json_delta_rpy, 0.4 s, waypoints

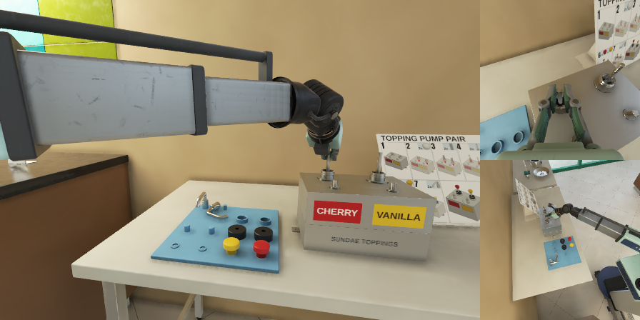R 651 675 1002, 31 78 -55, 93 -37 0, 13. Base. Camera 507 38 1100, -16 97 -19, 99 16 1

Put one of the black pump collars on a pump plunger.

{"arm": {"position": {"x": -0.6, "y": -0.8, "z": -2.1}, "rotation": {"roll": -0.1, "pitch": 0.0, "yaw": 0.0}, "grip": 0.41}, "base": {"forward": -0.1, "left": 0.0, "turn_left": 0.0}}
